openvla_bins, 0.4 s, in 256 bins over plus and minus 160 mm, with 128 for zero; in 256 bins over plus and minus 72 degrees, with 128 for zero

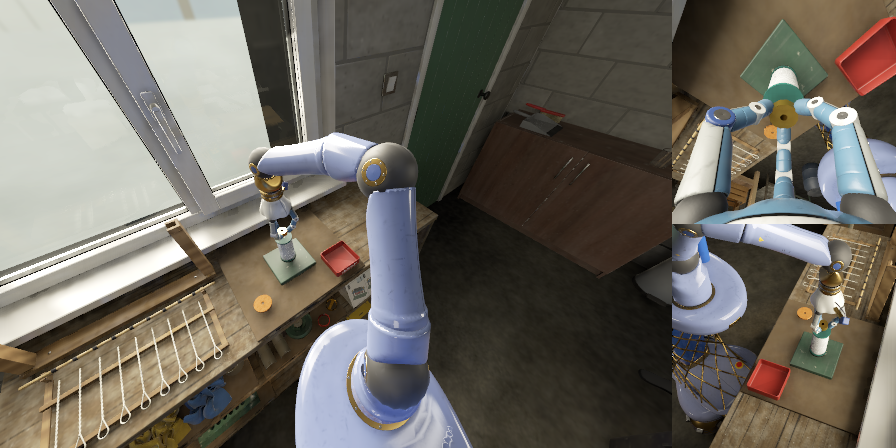R -177 22 733, -1 68 73, 79 45 -42, 27, tips 0 -22 146, 19 11 146, -18 10 145. Base. Camera 742, 0 -68 -73

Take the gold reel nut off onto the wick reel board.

131 113 116 128 130 130 22 128 125 129 131 129 130 126 129 130 128 128 128
